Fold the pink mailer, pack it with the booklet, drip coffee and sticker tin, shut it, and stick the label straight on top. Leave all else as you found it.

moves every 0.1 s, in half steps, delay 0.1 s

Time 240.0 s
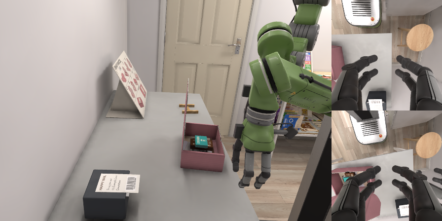C524 R571580407500600499488499401024t519480647i518520647m482520647r482480647e614542466 L558593373500600500499500400041t519529647i518471647m482471646r482529647e629546399

hold
hold
hold
R501502504 L501500504
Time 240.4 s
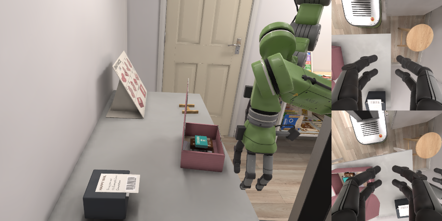C524 R572580406500600500488500401024t519480647i518520647m482520647r482480647e614542466 L559593372500600500499500400041t519529647i518471647m482471646r482529647e630546399

R501510502e499512498 L501510502e500512500
R503524500e499526498 L503526500e499528498
R503540500e500540500 L503540500e500540500
R503552500e500548500 L501550502e500546500
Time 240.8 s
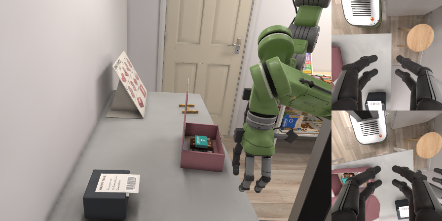C524 R572584406500600500488500401024t519480647i518520647m482520647r482480647e614547466 L559597373500600500499500400041t519529647i518471647m482471646r482529647e630551399

R501552502e500550500 L501552502e500548500
R503546503e500546500 L501546502e500546500
R503540503e500542500 L501540502e500544500
R501538502e499542498 L503538503e500542500
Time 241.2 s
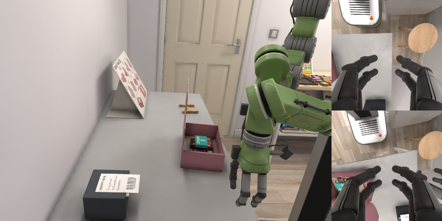C524 R572595406500600500488500401024t519480647i518520647m482520647r482480647e614557466 L559608372500600500499500400041t519529647i518471647m482471646r482529647e630561399

R501540502e499542498 L503540503e500544500
R501538502e499540498 L501538502e499542498
R503528503e499534498 L501528502e497536500
R501514502e499520498 L501512502e499520498
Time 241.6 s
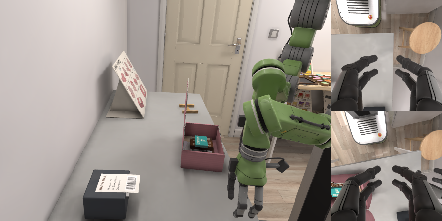C524 R572604406500600500488500401024t519480647i518520647m482520647r482480647e614566466 L559617373500600500499500400041t519529647i518471647m482471646r482529647e630570399

hold
R503498503
hold
hold
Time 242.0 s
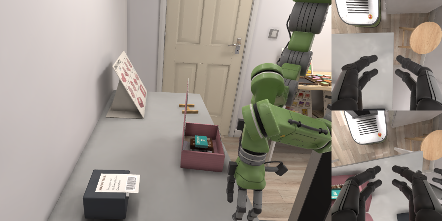C524 R572605406500600500488500401024t519480647i518520647m482520647r482480647e614567466 L559617373500600500499500400041t519529647i518471647m482471646r482529647e629570399

R495494522501492502500 L490482503498508501500t500498500i500502500m500501500r500498500
R486486546503484503500 L475462505497518503500t500495500i500505500m500505500r500494500
R477480575503474503500 L458440509495530504500t500495500
R470474594504466505500 L444426511495538504500t500495500i500505500m500505500r500494500
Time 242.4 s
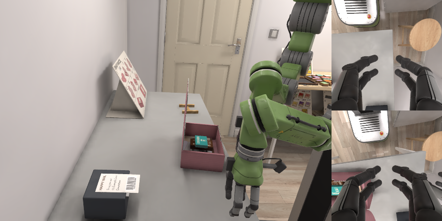C524 R570603412498600500496500400024t519480647i518520647m482520647r482480647e615566472 L555612373499600499490499400035t519525647i518474647m482474646r482526647e625567398

R468472604504464505500 L439416512495542504500t500495500i500505500m500504500r500495500
R468472604507464505500 L438414511494544505500t500499500i500502500m500501500r500498499
R466472602507464505500 L440414509494544505500t500494498i500509498m500508498r500491497
R466472602507462505500 L440416509494544505500t500499500i500501500m500502500r500499500
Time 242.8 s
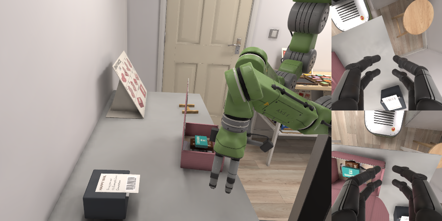C524 R563597435494600502523503403024t519480647i518520647m482520647r482480647e619562484 L541594375495600496459494409026t519521647i518479647m482478646r482520646e613556396

R468472604507462505500 L443422517495542507500t500497499i500503499m500503499r500497499
R468472604508464506500 L451430529495542507500t500502501i500498501m500499501r500503501
R468472604508464506500 L474452556495544507500i500498501
R468472604507464505500 L494476582498544507500
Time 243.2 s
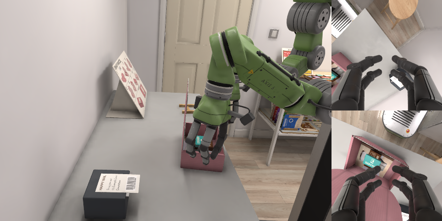C524 R555591457490599503549508413024t519480647i518520647m482520647r482480647e623558492 L529579380489599495432489427021t519519646i518482646m482481646r482518646e606547397

R468472604507462505500 L505492598499542508500
R468472604505462506500e501490520 L510498604499542508500
R466470605505464506500e494498518 L510498604498544507500
R465470604508464506500e489496518 L509500600500542506500
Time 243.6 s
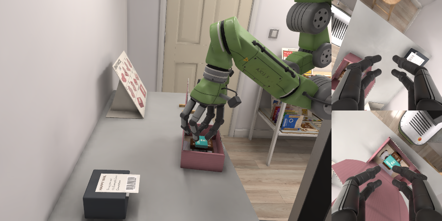C524 R548585479485599502570512430024t519480647i518520647m482520647r482480647e624556497 L530577402482598498413483453024t519520647i518480647m482480646r482520646e611550403

R465470604508464506500e484492519 L506500581501534504500
R468474598507464505500e480494517 L506500556501522504500
R474476580504470505500e480494514 L505500530501512502500
R483482557504480505500e485492510
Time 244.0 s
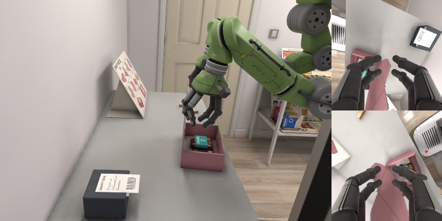C524 R541579501481598502586517452024t519480647i518520647m482520647r482480647e620554501 L531577417479598501406480473024t519520647i518480647m482480646r482520646e612551406

R492490531503490503500e494496505
Re497500500
hold
hold
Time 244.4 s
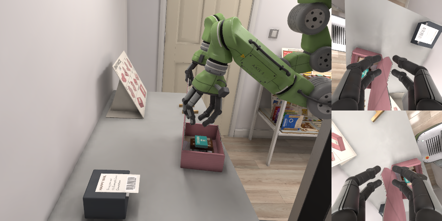C524 R539577506479598501589519458024t519480647i518520647m482520647r482480647e619553502 L531577418479598502405481474024t519520647i518480647m482480646r482520646e612551406

hold
hold
hold
R503498497 L503498497
hold
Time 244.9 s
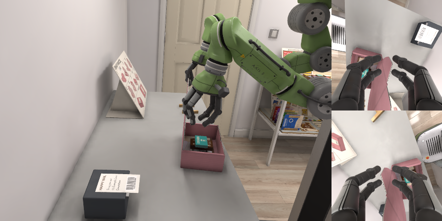C524 R539577506479598501589519458024t519480647i518520647m482520647r482480647e619553502 L531577418479598502405481474024t519520647i518480647m482480646r482520646e612551406

hold
hold
R472508489505468490500e456494498 L476510515494530492500
R448520479510442481500 L452520530489558483500
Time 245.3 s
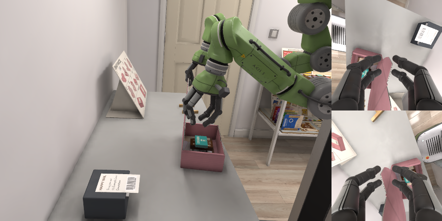C524 R537578505482598501593517466024t519480647i518520647m482520647r482480647e616553502 L530578419482598502403482483024t519520647i518480647m482480646r482520646e610549407

R448534470508450482500 L454534539491550484500e439482518
R470548465504472489500t500503500i500497500m500497500r500503500e470500489 L474546538497528490500t500497500i500503500m500502500r500498500e465508517
R491550465502488496500t500503499i500495499m500495499r500505499e492502494 L496550535499514496500t500496499i500505498m500504499r500496499e488526513
R505544469t500509496i500487495m500486495r500513495 L509546529t500491497i500514495m500513496r500488496
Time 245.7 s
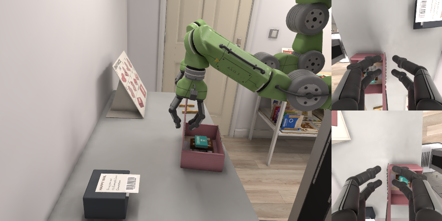C524 R529588499493600502599508491020t519482646i518518646m482518647r482482646e607550500 L523587427492600501401492509019t519518647i518482647m482482646r482518646e601548411

R509532479t500504500i500496500m500496500r500504500 L511532519t500496500i500504500m500503500r500497500
R505520490498504504500i500498501m500498501r500502501 L506518508501494502500t500497501i500501501m500502501r500498501
R506510495495528507500t500500502i500501502m500500502r500499502 L507510502504470505500t500499501i500500502m500500502r500500502
R515504495494556508500t500501501i500500501m500500501r500500501 L513504502508444509500t500498500i500501501m500502501r500498501
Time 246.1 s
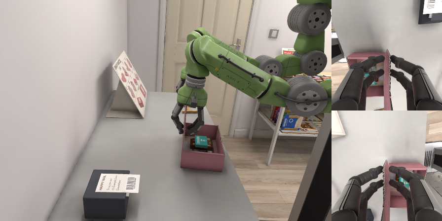C524 R530593496490599501598510482011t519486646i518513646m482512646r482487646e610555499 L525592429490599501401490499009t519513646i518487646m482487646r482513646e602553411

R520498493491572511500t500507497i500490496m500490496r500510496 L521500503509428511500t500495498i500507498m500506498r500494498
R523498491489580512500t500514494i500480491m500480491r500520491 L525498505512420511500t500489495i500515493m500515493r500485493
R524498488488582513500t500517491i500477488m500475487r500523488 L523498509516418510500t500487494i500517492m500518491r500484492
R518498484485582513500t500514494i500486493m500478489r500515493 L522498513518418511500
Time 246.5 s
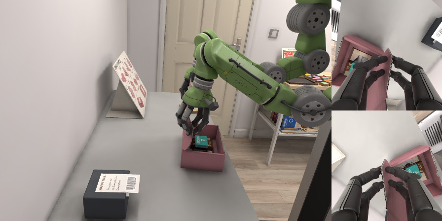C524 R534593494481598502571515431000t519489645i518503642m482509645r482495643e616562499 L528592430481598502418485444000t519510645i518496643m482490645r482505643e609561410

R513500481482580513500t500512495i500489495m500481490r500513493 L517500517519420510500i500509496m500516493r500491496
R510500481482580513500t499511495i500490495m500483491 L513500518521420509500m500515493
R507500478479580513500t499510496i500491496m500485492r500512494 L510500521523420509500m500513494
R506500476478580514500t499509496i500492496m500486493r500511495 L508500522525420510500
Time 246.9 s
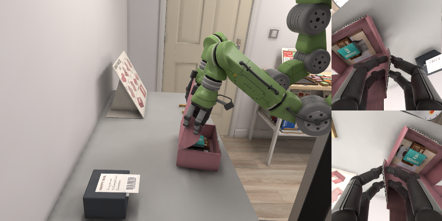C524 R536593490473596503518508402000t519490645i518504643m482508645r482494644e620569498 L531593434473596502466492406000t519510645i518496643m482492645r482506644e613567411

R503498476475580514500t500508497i500493497m500487494r500511495 L507498523528420511500t499491497i500509496m500511495
R500498479476568512500t500506497i500495497m500491495r500508496 L504498520526432509500t499493498i500507497m500508496r500493497
R500498494494512502500t500502499i500498499m500497498r500503498e495514497 L502498506506488500500t500498499i500502499m500503499r500497499
R503498510515450493500t500499500i500499500m500501500r500500499 L502498487484550493500t501501500i500500499m500499500r500500499
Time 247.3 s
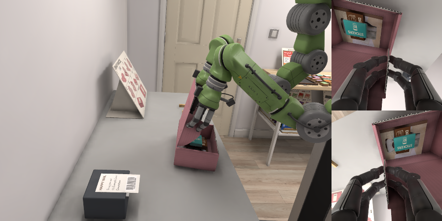C524 R536593487468595503479496402000t518490645i518505643m482508645r482493644e621574498 L532593437467595502504504400000t518509645i518495644m482492645r482507644e615571411

R503494521525416486500t500498500i500501500m500502500r500500499 L500496479474584491500t501502500i500499500m500498500r500501500
R501490526525406484500t500498500i500501500m500502500r500499500 L499492474472594489500t500502500i500499500m500497500r500501500
R501478526521414485500t500498500i500502500m500503500r500499500 L498476473475586490500t500502500i500498500m500497500r500501500
R502464524517430489500t500494501i500508501m500507501r500493501 L499462474481570490500t500506500i500492501m500493500r500506500
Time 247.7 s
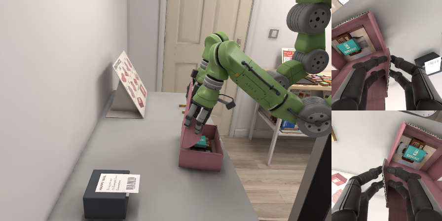C524 R537591492477597502542512410003t518487645i518506643m482511645r482491644e618567499 L531591432476597502444488418003t519512645i518493644m482489645r482509644e612564410

R507448520510454494500t500494501i500511502m500508501r500491502 L503448479489546493500t500506500i500490502m500492501r500508501
R510442518506474498500i500510503m500507501r500492502 L507444481495522497500t500503501i500493502m500496501r500506502
R503452513506476500500i500507502r500494501 L507458481500498500500t500506501i500490502m500492501r500509502
R493464514508470501500i500504501e494486500 L505478478504478499500t500511501i500486501m500488501r500513501e502482493
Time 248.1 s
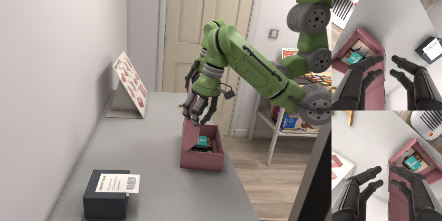C524 R538580496479598502565515426020t518481646i518517646m482518646r482482646e617557500 L532580427479598502428486431019t519518646i518484646m482482646r482517646e611556409

R486464515513454502500t500499500m500501500e487496500 L501486467507458499500t500516501i500482501m500484501r500517501e504484489
R480460514515436503500i500502500m500501500 L499484459511444501500t500517500i500481500m500482500r500519500
R484464506517430501500 L501484457513438500500t500516500i500483500m500483500r500517500
R492470499518432503500 L502484462514438498500
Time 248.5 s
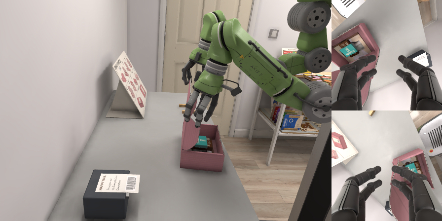C524 R534572499477597502589522461023t518480646i518519646m482520647r482481646e613553500 L532577419479598502459493409060t519538647i518463647m482463647r482537647e611554407

R496478495514444504500 L498488470512438498500
R497486497508462503500 L497494479510438497500
R500494500504482502500 L497496481512440495500
R501498502 L494496481512440495500r500501500
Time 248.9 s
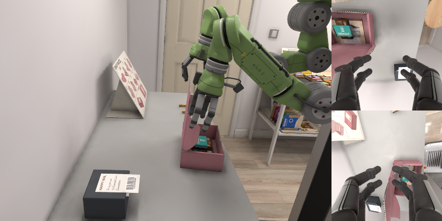C524 R533569498474597502596526491024t518480646i518520646m482520647r482481646e614550500 L531576414481598501505502400071t519544647i518457646m482457647r482543647e608554406

L494498481512438495500
R502498499501500502500 L496496483512442498500
L498496486509454498500
R504498499500500500500 L501498489506468498500
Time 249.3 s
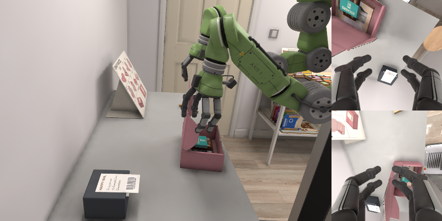C524 R532569498474596503596526492024t518480646i518520646m482520647r482481646e614550500 L529575410483599502545509411071t519544647i518457646m482457647r482543647e606553405

L502498496504482499500
hold
hold
hold
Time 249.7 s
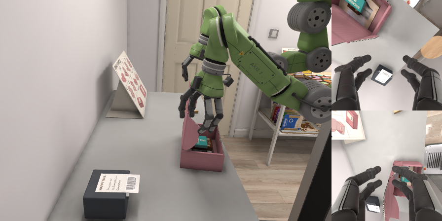C524 R533569498474597503596526492024t518480646i518520646m482520647r482481646e614550500 L529575410484599502552511416071t519544647i518457646m482457647r482543647e606553404

R498498488
R492498472498498501500t500501500i500499500m500499500r500501500
R493498451t500503499i500496499m500495498r500504499
R497500434t500501500i500499500m500498500r500501500
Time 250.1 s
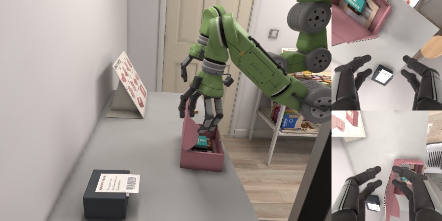C524 R531569493474597502596526492022t518481646i518519646m482518646r482482646e612550498 L529575410484599502552511415071t519544647i518457646m482457647r482543647e606553404

R498498423i500499500m500498500r500501500
R498498420t500507498i500490497m500490497r500510497
R497498426t500501501i500500501m500499501r500500501
R499498438t500503501i500498501m500497501r500502501
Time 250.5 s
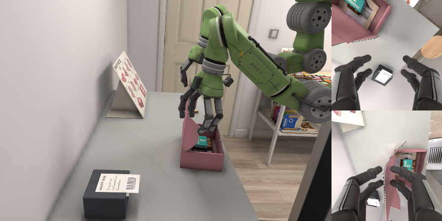C524 R530569476474597502596526492011t518486645i518513645m482512645r482487645e609550492 L529575410484599502552511415071t519544647i518457646m482457647r482543647e606553404

R501498457t500501502i500499502m500499502r500501502
R503498479498500504500t500504501m500496501 L503498500
R510502494500500524500t500505500i500495500m500495500r500504500 Le507484499
R521504497503500547500t500506500i500495500m500494500r500505500
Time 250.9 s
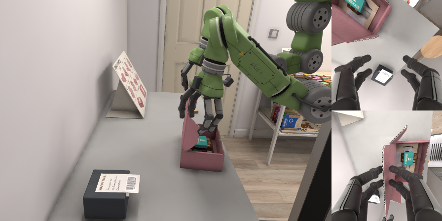C524 R529569470467594503594533493008t518488647i518512647m482510647r482488647e610554490 L529575409484599502552511415071t519544647i518457646m482457647r482543647e607552404

R541508499504500557500t500506500i500495500m500494500r500505500
R556510497504500557500t500501500i500495500r500505500e620582542 Le497498500
R561518498503500556500t500503498m500496498r500502499
R558522498503500556500t500514493i500484492m500482490r500517491
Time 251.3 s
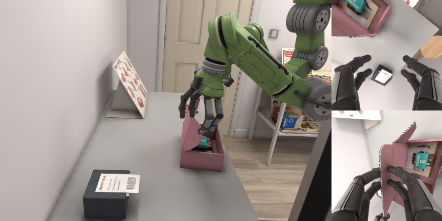C524 R539571469431572506572569494002t518490648i518508647m482508648r482490648e634572498 L530575409484599502552511415071t519544647i518457646m482457647r482543647e607551404

R548524498503500556500t500524487i500473483m500470481r500530481
R538526499504500557500t500529483i500466476m500463475r500537475
R528528499504500557500m500465475
R523528499503500553500t500521488i500475484m500473483r500528483
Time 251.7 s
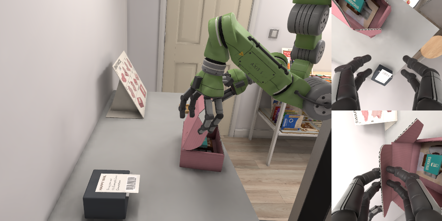C524 R547575469408538508538592497000t518492646i518506645m482505646r482492646e653578517 L529575409484599502552511415071t519544647i518457646m482457647r482543647e607551404

R519530497502498533500t500507497i500491496m500490496r500510496
R517534499500498513500t500499500i500501500m500501500r500499500
R514538498t500499500r500499500
R513544500
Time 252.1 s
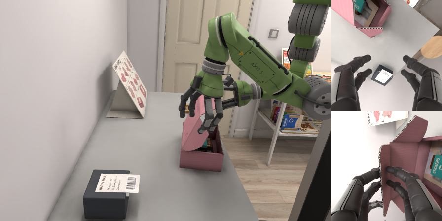C524 R550580468403524507524597497002t518488648i518506645m482505646r482487647e656579525 L530575410484599502552511415071t519544647i518457646m482457647r482543647e607551404

R507544499t500502499i500502500m500502500r500502499
R503546500t500502498i500504500m500504500r500502498
R496544501t500496498i500510501m500511501r500496499
R493540501t500501498i500505501m500506501r500500499
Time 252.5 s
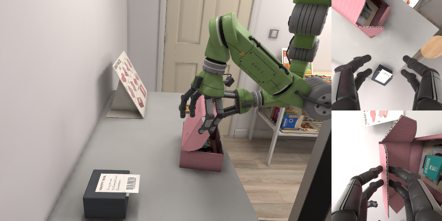C524 R551587468403523507523597497011t519483648i518510645m482510646r482483647e656579526 L530575410484599502552511415071t519544647i518457646m482457647r482543647e607551404

R491536502t500498498i500508501m500509501r500496499
R493530501m500505500
R501506502t500495498i500511500m500510500r500493498
R508476501502502496500t500490498i500514500m500513500r500489498
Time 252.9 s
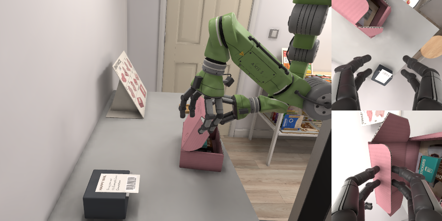C524 R551591468403524507523597498026t519476646i518518646m482519647r482476646e656579526 L530575409484599502552511415071t519544647i518457646m482457647r482543647e607551404

R508450503500502484500t500484498i500517500m500517500r500483498
R509436508498502467500t500479498i500518500m500518500r500478498
R515426514494502456500t500480498i500515500m500515499r500485500
R519426523490504451500t500493501i500510500r500494501
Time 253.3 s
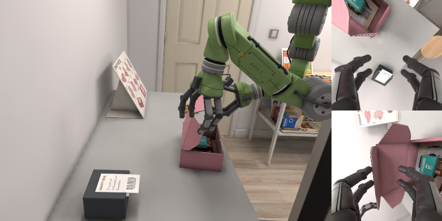C524 R553579470410543507543590495069t519454644i518538647m482538647r482455645e655577522 L529575410484599502552511415071t519544647i518457646m482457647r482543647e607551404

R517446533489508459500t500502502m500505500r500501502
R512468545487512469500t500506502r500503501
R509472569481520469500t500504501
R511468590476526463500
